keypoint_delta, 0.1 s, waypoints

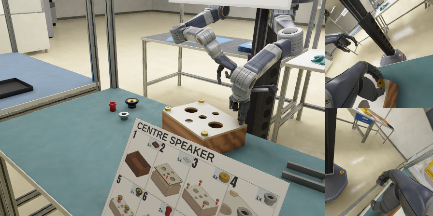R 310 430 1273, 0 100 0, 97 0 -25, 50, tips 14 14 124, 23 79 125, 6 80 125, -10 40 66, -22 39 59. L 316 496 1004, -1 100 1, -27 1 -96, 18, tips 15 -30 124, 24 -63 126, 7 -63 125, -10 -43 56, -22 -42 51. Base. Camera 1433, 0 41 91, 100 -1 0

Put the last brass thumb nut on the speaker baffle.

R501500500496500501504500499t500500500i501501500m501500500r500500500l500500500 L499500500505501513498501486t500482494i497514496m499506498r500500500l501501501 B501500500
